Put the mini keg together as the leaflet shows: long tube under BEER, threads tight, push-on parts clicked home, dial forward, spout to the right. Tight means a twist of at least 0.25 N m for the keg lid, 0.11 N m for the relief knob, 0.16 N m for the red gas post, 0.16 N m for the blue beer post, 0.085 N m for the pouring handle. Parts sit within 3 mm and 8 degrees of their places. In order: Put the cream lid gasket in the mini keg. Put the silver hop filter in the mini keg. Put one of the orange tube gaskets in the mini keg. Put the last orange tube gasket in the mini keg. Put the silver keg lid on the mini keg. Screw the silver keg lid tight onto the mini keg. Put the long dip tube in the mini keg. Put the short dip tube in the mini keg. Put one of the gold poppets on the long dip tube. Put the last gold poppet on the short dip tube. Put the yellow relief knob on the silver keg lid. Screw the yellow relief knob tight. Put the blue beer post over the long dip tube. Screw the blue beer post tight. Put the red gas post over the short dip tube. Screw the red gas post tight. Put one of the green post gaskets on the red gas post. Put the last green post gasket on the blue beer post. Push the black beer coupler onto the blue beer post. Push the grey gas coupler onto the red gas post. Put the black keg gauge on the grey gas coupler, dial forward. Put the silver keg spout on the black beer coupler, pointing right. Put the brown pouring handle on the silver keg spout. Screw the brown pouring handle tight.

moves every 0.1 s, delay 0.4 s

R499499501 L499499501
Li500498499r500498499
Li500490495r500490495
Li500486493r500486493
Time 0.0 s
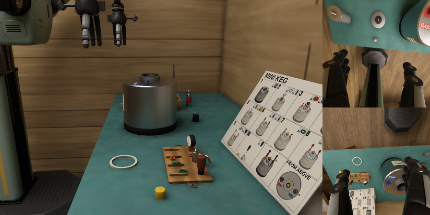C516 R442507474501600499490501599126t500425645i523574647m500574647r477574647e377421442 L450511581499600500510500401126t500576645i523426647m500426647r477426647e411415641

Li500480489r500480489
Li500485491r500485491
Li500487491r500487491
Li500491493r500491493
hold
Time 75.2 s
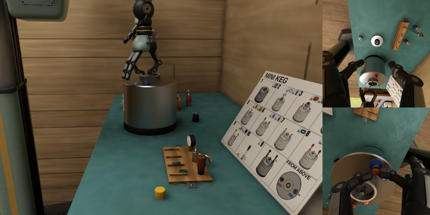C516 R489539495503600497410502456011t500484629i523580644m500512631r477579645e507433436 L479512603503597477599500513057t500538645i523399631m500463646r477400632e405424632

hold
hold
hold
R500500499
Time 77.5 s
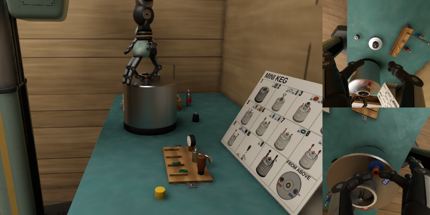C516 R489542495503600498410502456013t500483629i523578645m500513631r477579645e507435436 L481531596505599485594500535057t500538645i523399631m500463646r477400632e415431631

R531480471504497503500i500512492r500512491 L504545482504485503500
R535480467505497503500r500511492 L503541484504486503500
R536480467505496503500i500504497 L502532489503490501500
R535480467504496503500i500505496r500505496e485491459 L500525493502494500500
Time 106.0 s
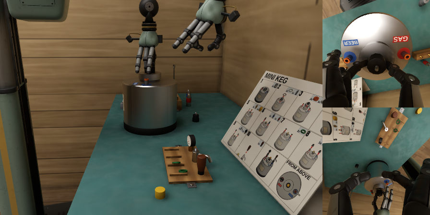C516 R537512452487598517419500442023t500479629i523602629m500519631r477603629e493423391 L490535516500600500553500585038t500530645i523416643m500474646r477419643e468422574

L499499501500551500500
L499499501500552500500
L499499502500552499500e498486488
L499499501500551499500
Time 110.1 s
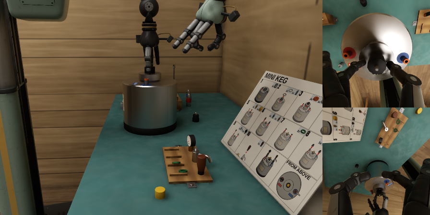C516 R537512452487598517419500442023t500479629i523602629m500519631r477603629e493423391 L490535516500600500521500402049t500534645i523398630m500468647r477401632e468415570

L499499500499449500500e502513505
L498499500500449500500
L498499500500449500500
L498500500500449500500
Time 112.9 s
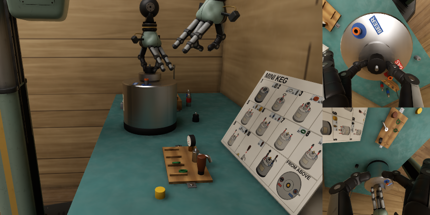C516 R537512453487598517419500442023t500479629i523602629m500519631r477603629e493422391 L490535516500600500444500583037t500529645i523403634m500474646r477405636e469431578

L498499500501554500500i500505503r500506504
L498498500501554499500
L498499501500554500500i500505503r500503502e499487491
L498499501500554500500i500504502r500501500
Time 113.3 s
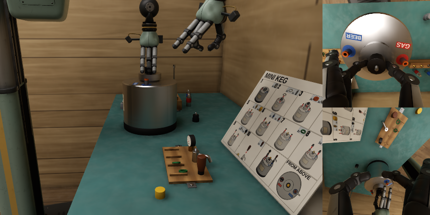C516 R537512453487598517419500442023t500479629i523602629m500519631r477603629e493422391 L490535516499600500532500595037t500529644i523411640m500474646r477414641e469425576

L498498501500553500500
L498499501500553500500e498485489
L499499501501553500500i500503501r500502501
L499498501501553499500
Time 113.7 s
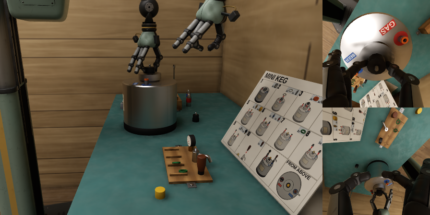C516 R537512452487598517419500442023t500479629i523602629m500519631r477603629e493423391 L490535516500600500587500550037t500529644i523416642m500474646r477417643e468418572

L499498501500554499500i500503501r500504502
L499499501500554500500i500503501
L499499501500553500500e500496495
L499498501500553500500e501502502
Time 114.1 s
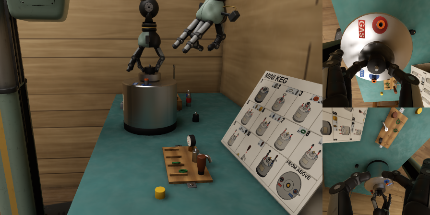C516 R537512452487598517419500442023t500479629i523602629m500519631r477603629e493423391 L490535516500600501592500461037t500529644i523420644m500474646r477419644e467412567

L499498501500553500500e500502501
L499499501500554500500e500501500
L499498501500551499500e500501500
L499498501500530499500
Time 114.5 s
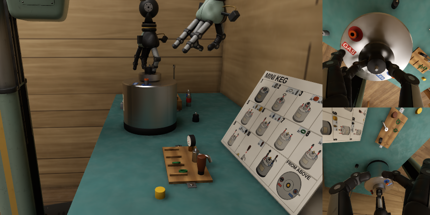C516 R537512452487598517419500442023t500479629i523602629m500519631r477603629e493422391 L490535516499600500535501406037t500529644i523422645m500474646r477421645e467410565

L499498501500510500500
hold
hold
hold
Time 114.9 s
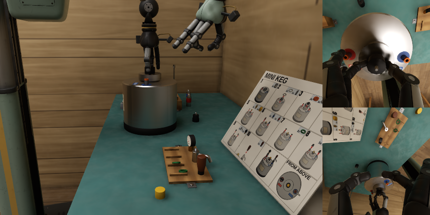C516 R537512452487598517419500442023t500479629i523602629m500519631r477603629e493423391 L490535516500600500479500402037t500529644i523422645m500474646r477421645e467410565

hold
L499499501500516500500
L499499501500528500500e501503502
L499498501500521499500
hold
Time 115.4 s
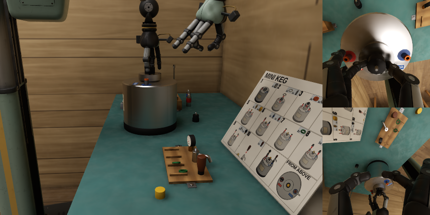C516 R537512452487598517419500442023t500479629i523602629m500519631r477603629e493423391 L490535516500600500478500402037t500529644i523422645m500474646r477421645e467410565

hold
hold
Lt500480494m500528490r500501500
Lt500493499m500510498
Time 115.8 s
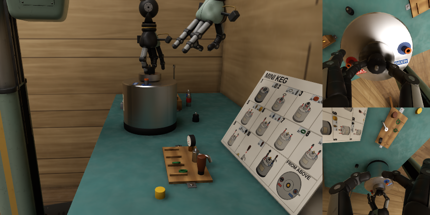C516 R537512452487598517419500442023t500479629i523602629m500519631r477603629e493423391 L490535516500600500454500411037t500529644i523422645m500474646r477421645e467410566

Lt500501500m500500501r500499500
Lm500499500r500499500
Lt500500499
Lt500500499m500500499
Lt500502499m500498499
Lt500506500i500492496m500492500r500493496
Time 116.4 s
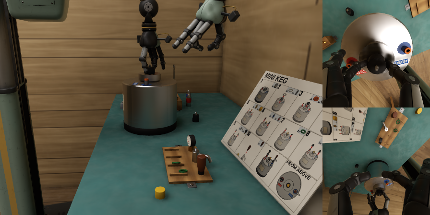C516 R537512452487598517419500442023t500479629i523602629m500519631r477603629e493423391 L490535516500600500453500412041t500531645i523422645m500472647r477420645e467410565

Lt500509500i500486492m500491500r500487492
Lt500506501i500486492r500483489
Li500487492r500487491
Li500490493r500489492
Li500491494r500493494
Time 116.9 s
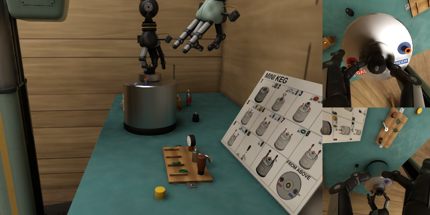C516 R537512452487598517419500442023t500479629i523602629m500519631r477603629e493423391 L490535516500600500453500412054t500537644i523413640m500465646r477412640e467410565

Li500493495
Lr500499499
Lt500499500r500496496
L498498501i500499499r500496496
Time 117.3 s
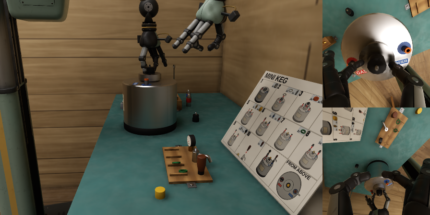C516 R537512452487598517419500442023t500479629i523602629m500519631r477603629e493423391 L490535516500600500453500412058t500539645i523402633m500463646r477399631e467410565

L498492501
L499485502t500498500m500501501r500497497
L501479508500499500500t500495500m500505501
L504477517500497500500t500492500m500508501
L508486531500492500500t500489500m500511500
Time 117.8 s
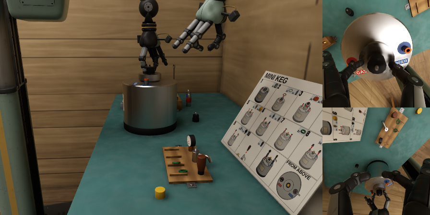C516 R537512452487598517419500442023t500479629i523602629m500519631r477603629e493423391 L490534516500600500453500412058t500539645i523399631m500463646r477401632e466409566

L512496543500488500500t500488500m500512500e492507535
L514500549500486500500t500496499i500499499m500506498e492517543
L515502552500486500500t500488496i500501501m500518494r500499499e490521544
L515502552500486500500t500497500i500499499m500502500r500496497e488523541
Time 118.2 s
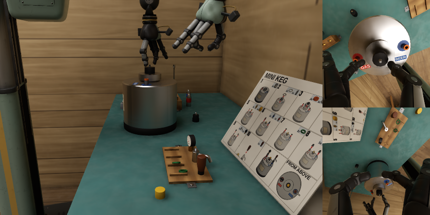C516 R537512452487598517419500442023t500479629i523602629m500519631r477603629e493423391 L492526522501600500456501410048t500534645i523399631m500469647r477401633e462404573

L514501552500486500500t500496500m500504500e487521536
L514501552500487500500t500489497i500501501m500514495r500498498e487518530
L514501552501487500500t500500501i500498498m500497501r500497497e488519526
L514501551501486500500r500496496e490514519
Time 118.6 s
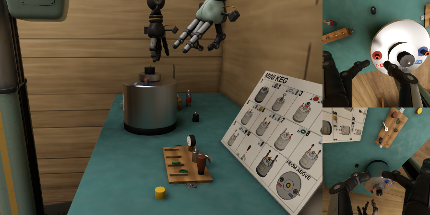C516 R537512453487598517419500442023t500479629i523602629m500519631r477603629e493423391 L500527546500600500478500402021t500522643i523400631m500484644r477402633e457412592

L515501552500486500500r500497498e491513516
L515501552500487499500i500497497e493516514
L514502551501486499500r500496497
L514501552501486500500
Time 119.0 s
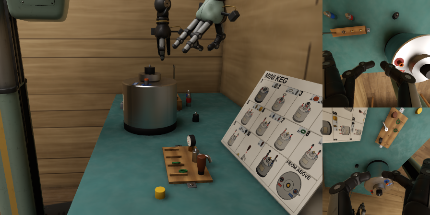C516 R537512452487598517419500442023t500479629i523602629m500519631r477603629e493423391 L505527566500600500496500400014t500519644i523400631m500487644r477402633e451419604

L514500551500487500500i500496497
L514500550500487499500
L513502546501488499500i500498498
L511504537501490500500
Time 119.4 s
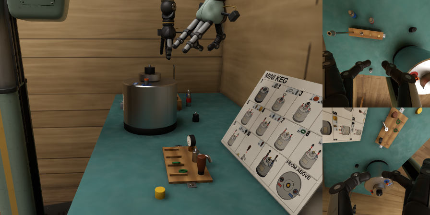C516 R537512453487598517419500442023t500479629i523602629m500519631r477603629e493422391 L513528592499600500520500402025t500522645i523400631m500480646r477398630e448424609

L507507525500493500500e509517494
L503512513500496499500e507518496
L499513504e505514497
L499507500
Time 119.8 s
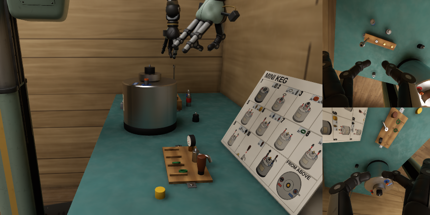C516 R537512453487598517419500442023t500479629i523602629m500519631r477603629e493422391 L520530612499600500537500407025t500522645i523397629m500480646r477399630e450428608

L498502500501500500500
hold
hold
hold
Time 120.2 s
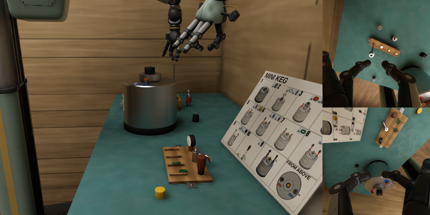C516 R537512453487598517419500442023t500479629i523602629m500519631r477603629e493423391 L521534615500600500541500409025t500522645i523397629m500480646r477399630e451433608

hold
hold
L498499499
hold
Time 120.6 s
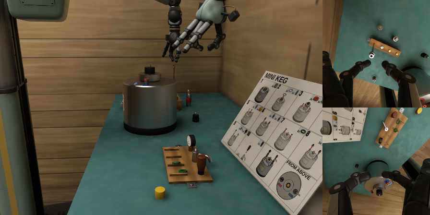C516 R537512453487598517419500442023t500479629i523602629m500519631r477603629e493423391 L521535615500600500541500409025t500522645i523397629m500480646r477399630e451433608

hold
L498501503
L498503508
L498510509
L498515507
L498515504
L499510501
L498505500
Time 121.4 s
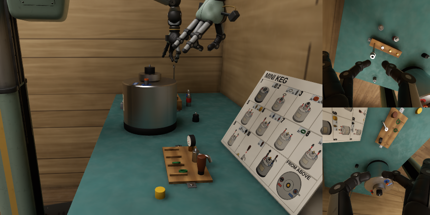C516 R537512453487598517419500442023t500479629i523602629m500519631r477603629e493423391 L521536617500600500541500409025t500522645i523397629m500479646r477399630e451435608

hold
L499499500
hold
hold
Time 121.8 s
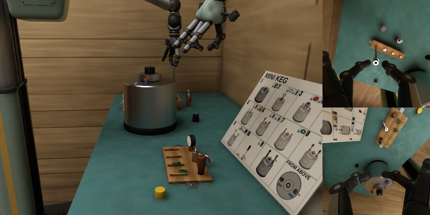C516 R537512453487598517419500442023t500479629i523602629m500519631r477603629e493423391 L520542619500600500541500409025t500522645i523397629m500480646r477399630e452438607

L498500500t500498500m500501500r500499499
Lt500495500m500504500
hold
Lt500495500m500504500
